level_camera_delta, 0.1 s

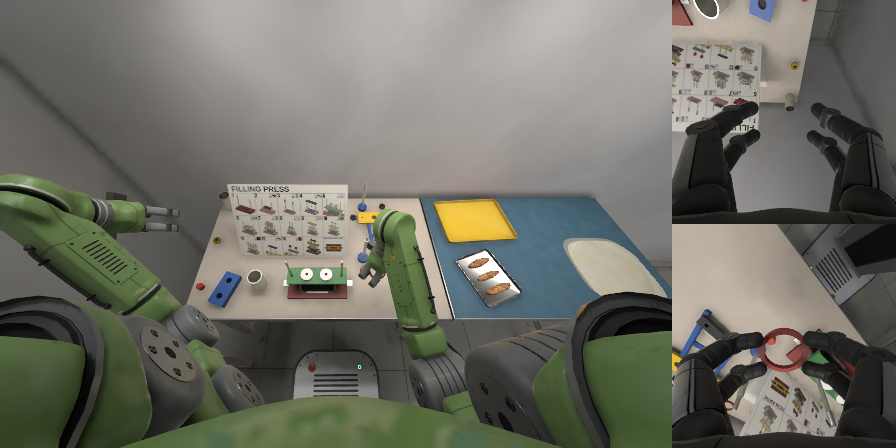R 131 671 275, 0 100 1, -67 1 -74, 38, tips 19 -27 131, 18 27 131, -18 27 131, -18 -27 131. L -459 479 333, -1 87 50, -100 -1 -1, 58, tips 19 37 147, 18 -37 147, -18 -37 146, -18 37 147. Base. Camera 1678, 0 83 56, 100 0 0

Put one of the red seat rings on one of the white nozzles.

R461462534500495500485t500503499i500494498m500494498r500507497 L500500500500500500501t499500499i500499500m500500501r500500500 B500500500
